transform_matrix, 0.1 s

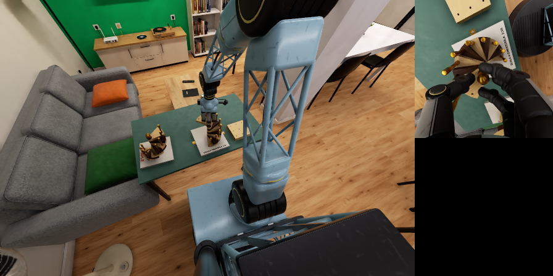R 578 24 978, 0 -1 -100, -95 32 0, 37, tips 0 -31 176, 30 -2 169, 0 29 178, -30 -2 169. Base. Camera 9 185 1639, 54 -14 -83, -25 -97 0
matrix: -0.322 -0.947 0.000 0.578 -0.947 0.322 -0.006 0.024 0.006 -0.002 -1.000 0.978; gripper: 0.037; thumb: 0.000 -0.031 0.176; index: 0.030 -0.002 0.169; middle: 0.000 0.029 0.178; ring: -0.030 -0.002 0.169
base: 0.000 0.000 0.000

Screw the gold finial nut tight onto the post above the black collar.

matrix: -0.300 -0.954 0.001 0.578 -0.954 0.300 -0.007 0.024 0.006 -0.003 -1.000 0.978; gripper: 0.036
